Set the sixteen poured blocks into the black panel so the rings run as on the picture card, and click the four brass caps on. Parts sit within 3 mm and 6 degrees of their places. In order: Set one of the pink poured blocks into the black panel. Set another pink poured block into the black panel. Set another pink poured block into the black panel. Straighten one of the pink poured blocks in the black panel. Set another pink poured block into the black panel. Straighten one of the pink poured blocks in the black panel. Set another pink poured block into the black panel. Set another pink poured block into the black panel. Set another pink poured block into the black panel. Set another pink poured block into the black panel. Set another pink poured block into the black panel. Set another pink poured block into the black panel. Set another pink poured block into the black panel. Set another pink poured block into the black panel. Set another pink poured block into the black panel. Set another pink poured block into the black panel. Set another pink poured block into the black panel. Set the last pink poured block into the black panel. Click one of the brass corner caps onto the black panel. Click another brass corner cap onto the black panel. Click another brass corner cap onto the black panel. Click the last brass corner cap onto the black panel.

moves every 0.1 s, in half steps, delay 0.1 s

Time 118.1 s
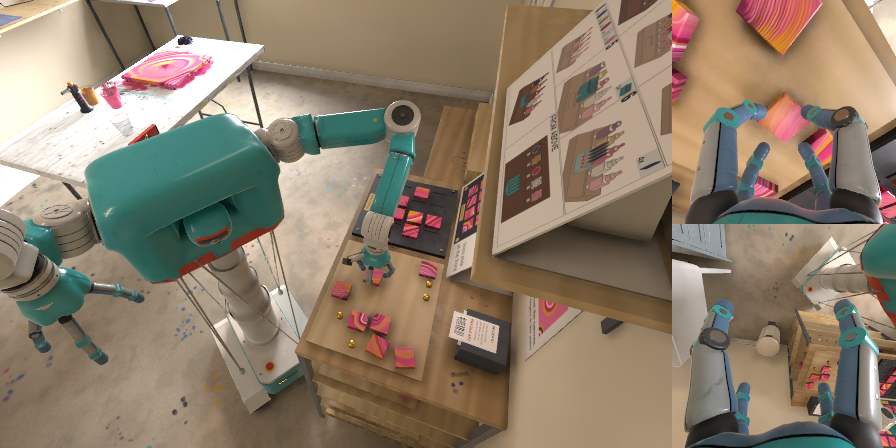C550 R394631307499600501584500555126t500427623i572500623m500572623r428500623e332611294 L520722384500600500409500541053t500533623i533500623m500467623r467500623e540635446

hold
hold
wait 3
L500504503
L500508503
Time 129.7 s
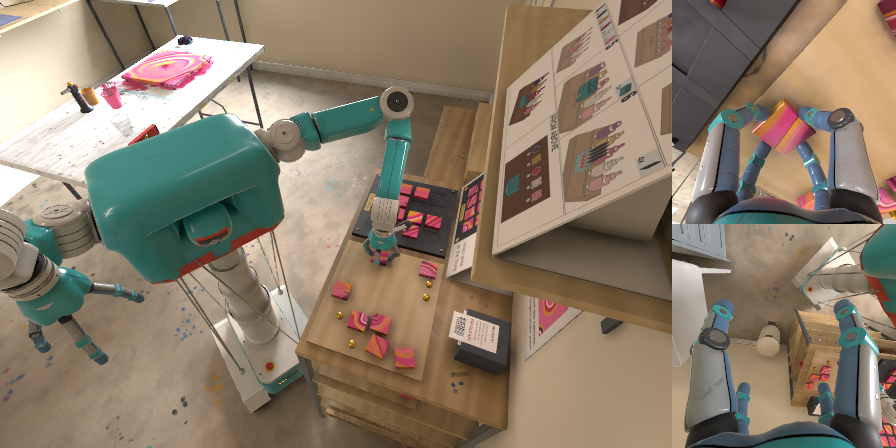C550 R394631307499600501584500555126t500427623i572500623m500572623r428500623e332611294 L527727402500600500592500461048t500530623i530500623m500469623r469500623e537634462

Lt500491497i487500496
L498496501r513500496
L498488501
L501476502
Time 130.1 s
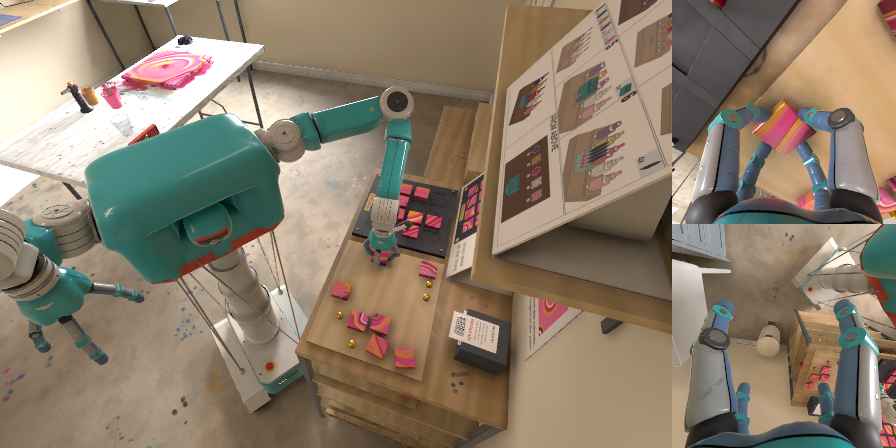C550 R394631307499600501584500555126t500427623i572500623m500572623r428500623e332611294 L526727402500600500592500461045t500529623i529500623m500471622r470500623e537633463

L502466506
L505462516
L516468538502498499500
L525480561502498496500
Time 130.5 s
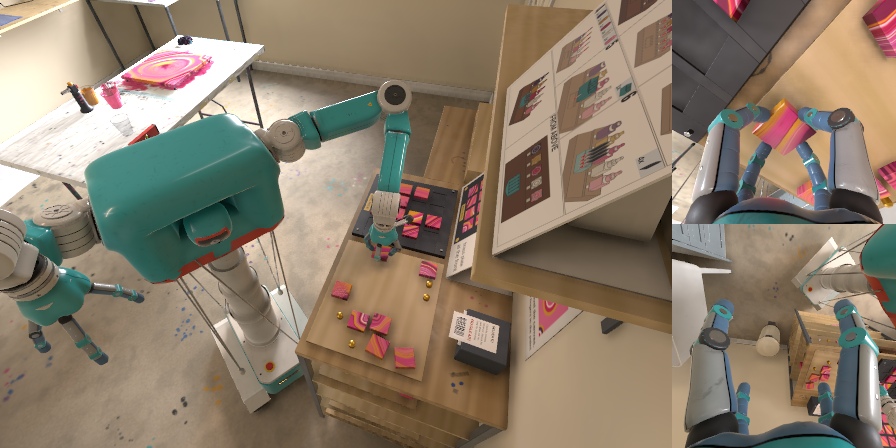C550 R394631307499600501584500555126t500427623i572500623m500572623r428500623e332611294 L528720405500600500592500462045t500529623i529500623m500471622r470500623e534629469

L534492584502498496500
L541500599504498495500
L537508592504498495500
L529512573502498496500
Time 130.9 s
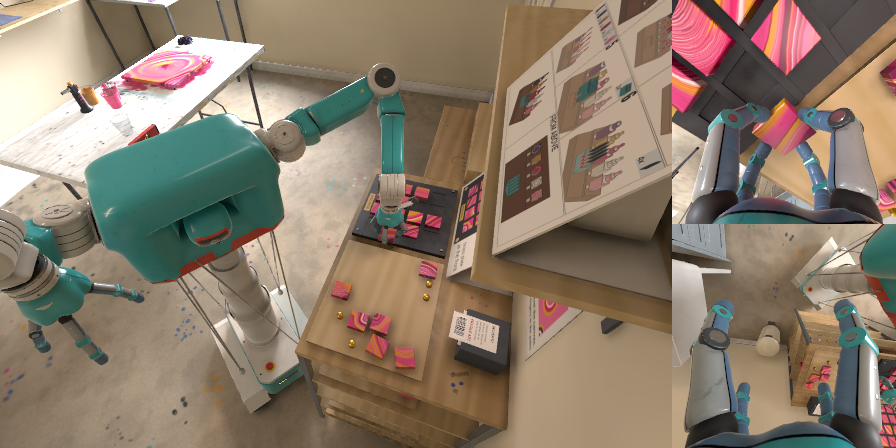C550 R394631308499600501584500555126t500427623i572500623m500572623r428500623e332611294 L536720423504600502593497463045t500529623i529500623m500471622r470500623e527622482

L520514545
L511514525500500497500
L502510509
L498506501
